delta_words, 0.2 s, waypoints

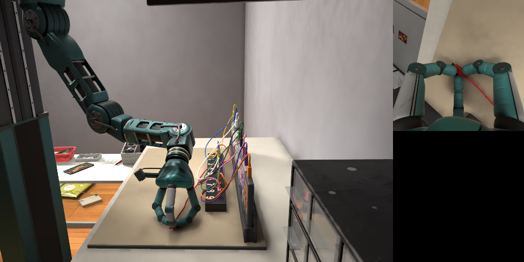R -68 422 647, -6 89 -45, 11 45 88, 13, tips 0 -13 136, 15 8 137, -13 7 137. Base. Camera 436, -1 27 96, 100 3 0

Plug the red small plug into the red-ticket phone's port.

R down 2 near 1 close 13t500513489i481489483m520489482 B500500500
